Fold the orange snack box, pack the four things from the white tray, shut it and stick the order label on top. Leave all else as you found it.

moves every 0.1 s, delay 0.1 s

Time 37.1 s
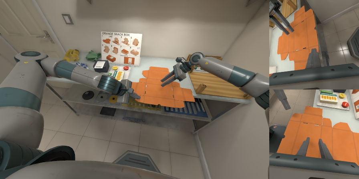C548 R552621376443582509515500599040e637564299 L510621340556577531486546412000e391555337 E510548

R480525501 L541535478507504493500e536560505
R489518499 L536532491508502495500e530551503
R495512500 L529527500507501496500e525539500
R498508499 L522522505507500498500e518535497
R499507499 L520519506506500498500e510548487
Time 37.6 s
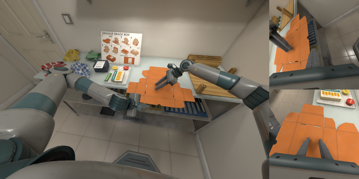C548 R544630377443582510516500599040e632569301 L525634332563569534486554417000e404576339 E510548

R499508499 L519518508506500498500e504566475
L518518510505500499500e501576465
L516517512505500499500e501580456
L516516513505500499500e505582448
L516516513505500499500e510586438
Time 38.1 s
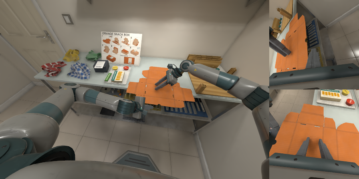C548 R544631377443581510516499599040e632570302 L533642336565566539486560422000e408600331 E510548

L512508510503499500500e516574443
L506490503499498501500e520544467
L501472499496497503500
L499459499493496505500
L500455503490496506500
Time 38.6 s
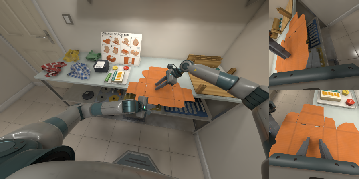C548 R544631378443581510516499599040e632570302 L537642339564566540486561422000e414623315 E510548

L502454509488496508500
L504456516486496509500
L505460523484496511500
L505468530483496512500
L507475536482496513500
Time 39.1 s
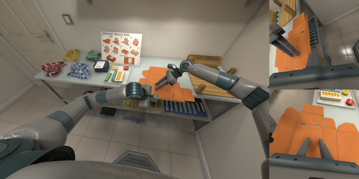C548 R544631378443581510516499599040e632570302 L538627343554578532485546412000e426612329 E510548

L507484539481497513500
L508494542481497513500
L507500536484498511500
L504501525
L502500513496499503500
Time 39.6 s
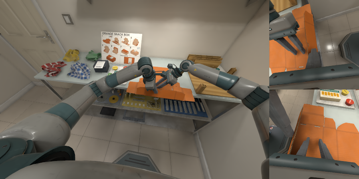C548 R544631378443581510517499599040e632570302 L540622357537592510483518403000e440597339 E510548

hold
hold
hold
L495490495502500499500
L491481487503500499500
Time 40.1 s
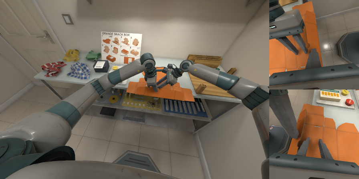C548 R544631378443581510517499599040e632570302 L541623360535594507483513402000e442595340 E510548

L484472485502500498500
R499507497 L477470488501500496500e475487505
R499499497 L468469500497501494500e460480506
R499492497 L460470511493501492513
R498490497 L456476523489501490500
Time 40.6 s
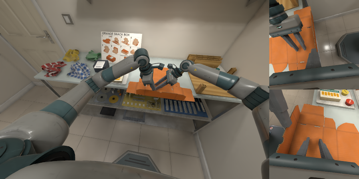C548 R544630377443581510517499599040e632570302 L533612356539592507483515402000e435592341 E510548

R499491496500500499526 L455486530488501489528
R501494490 L456496536487500488500
R504498483500500500540 L457504540487500487519
R506500478500500500526 L457508543487500486500
R506501476 L458511543487500486523
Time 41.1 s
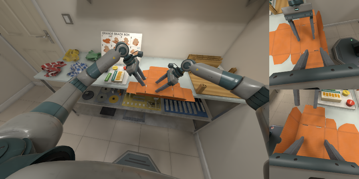C548 R544628374443582510517499599092e634568300 L516609369553584491483500401050e416591338 E510548

R504503481 L463515543487499486500
R502505489 L469520543487498486527
R501507495 L478529543486498486500
R500507498500500500500 L485534540486497487500
R500505498504500499500 L492528528490498491500
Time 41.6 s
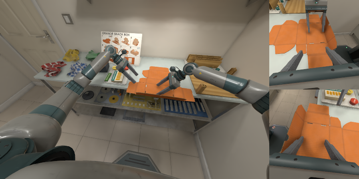C548 R546630369444582510517499599092e638569296 L503617386569569477483484403101e410594334 E510548

R500502498509500498500 L497516515495498495500
R500501498513500497500e509497491
R500500497515500497500 L501502501
R500499497515500497500 L501505500
R500499497514500498500 L502510500
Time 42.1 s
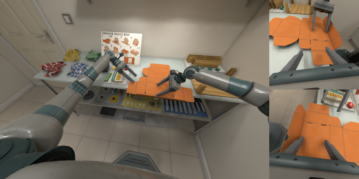C548 R546630368446581522517485597092e641569293 L502622392573563473483479404101e415596335 E510548

R500498498510500498500 L502513499
R499499498506500499500 L504513498
R499499499 L514510496500500498500
L526505494500499496500
L535502492499499495500
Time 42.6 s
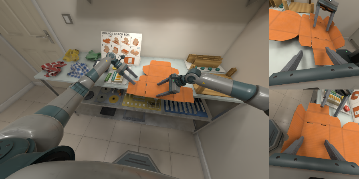C548 R546630368447579531517474595092e644569290 L505627392574562474483479404101e416598334 E510548

L540499492499498494500
L541498491499499494500
L541498491499499494500e526512498
L542499491499499494500
L539499492499499494500
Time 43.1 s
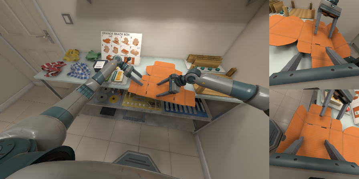C548 R546630368447579531516474595092e644569290 L520627389579556474483479404101e423602334 E510548

L529499493
hold
hold
L501499499500500499500
hold
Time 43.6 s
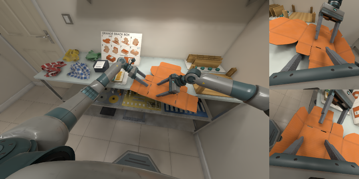C548 R546630368447579531517474595092e644569289 L529627387581552474483479404101e429605333 E510548

hold
R500500499495500501500
R500502500491500502500
R500503501487500502500
R500505501485500502500
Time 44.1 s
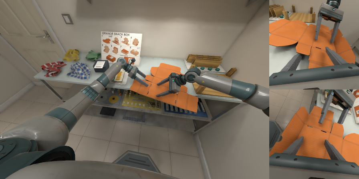C548 R546630368446580526517480596092e643569290 L529627388582552474483479404101e429606333 E510548

R500507501485500502500
R500508501485500502500 L500498499
L502497498502500500500
R499508500494500501500 L504496497505500499486
L505495498507500499500
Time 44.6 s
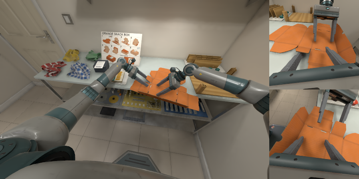C548 R546631369443582511516499599092e639569296 L530627388582552475483480404101e430606333 E510548

L505495499507500498484
L504495501506500498500
L504496501506500498486
L504496501505500499500
L505497501505500499486
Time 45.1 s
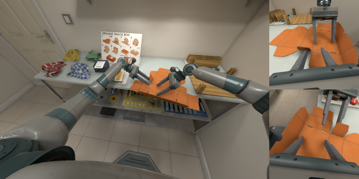C548 R546631369443581510516500599092e638569296 L532626388583553480483489402059e428607333 E510548

L504497502505500499500
L504498502506500499487
L504498502506500499500
L503499503506500499500
L502499502505500499500
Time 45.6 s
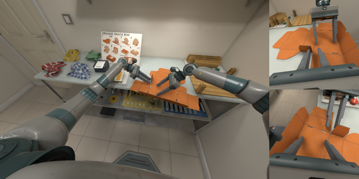C548 R546631369443581510516500599092e638569296 L533625389583553484483497401032e428607332 E510548

hold
hold
L500500500500500500486
hold
hold
